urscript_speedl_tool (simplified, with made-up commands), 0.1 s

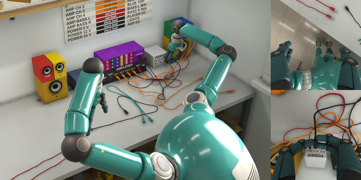R 227 1132 1968, -4 98 20, -81 8 -58, 4, tips 0 -12 130, 12 8 130, -12 9 132. L -136 973 1231, 0 100 0, 45 0 89, 126, tips 0 75 145, 12 -74 147, -12 -74 147. Base. Camera 1231, 1 56 83, 100 -2 0

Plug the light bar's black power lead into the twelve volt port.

right: speedl(in_tool([-0.140, -0.009, 0.198, 0.14, 0.09, -0.07]), a=5)
right: rq_move(255)
right: set_thumb([0.000, 0.000, 0.000])
right: set_index([0.000, 0.000, 0.000])
right: set_middle([0.000, 0.000, 0.000])
left: speedl(in_tool([0.000, 0.000, 0.000, 0.00, 0.00, 0.00]), a=5)
left: rq_move(0)
left: set_thumb([0.000, 0.000, 0.000])
left: set_index([0.000, 0.000, 0.000])
left: set_middle([0.000, 0.000, 0.000])
set_base([0.000, 0.000, 0.00])
